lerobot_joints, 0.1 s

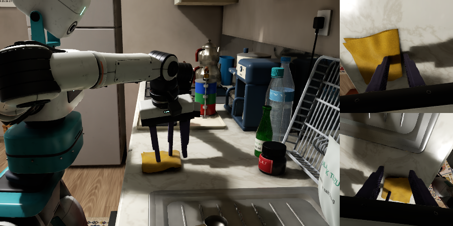R joints 129 58 -120 113 -65 70 133, 434 -208 99, 10 27 -96, -99 -7 -13, 60. L joints 89 11 -84 82 95 -86 -20, 464 -44 31, -5 -21 -98, 100 0 -5, 35. Torso joints 333. Base. Camera 389 -973 446, 5 96 -29, 100 -5 0
{"right_j1.pos": 128.7, "right_j2.pos": 57.6, "right_j3.pos": -120.4, "right_j4.pos": 113.1, "right_j5.pos": -64.5, "right_j6.pos": 69.7, "right_j7.pos": 133.3, "right_grip.pos": 47, "left_j1.pos": 89.1, "left_j2.pos": 11.4, "left_j3.pos": -83.9, "left_j4.pos": 81.7, "left_j5.pos": 95.2, "left_j6.pos": -85.6, "left_j7.pos": -19.5, "left_grip.pos": 27, "t1.pos": 332.6, "forward.pos": 0.0, "left.pos": 0.0, "turn_left.pos": 0.0}

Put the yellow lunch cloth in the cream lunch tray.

{"right_j1.pos": 128.7, "right_j2.pos": 57.6, "right_j3.pos": -120.4, "right_j4.pos": 113.1, "right_j5.pos": -64.5, "right_j6.pos": 69.7, "right_j7.pos": 133.3, "right_grip.pos": 47, "left_j1.pos": 88.3, "left_j2.pos": 11.5, "left_j3.pos": -84.2, "left_j4.pos": 81.9, "left_j5.pos": 94.4, "left_j6.pos": -84.9, "left_j7.pos": -19.6, "left_grip.pos": 27, "t1.pos": 332.6, "forward.pos": 0.0, "left.pos": -0.1, "turn_left.pos": 0.0}
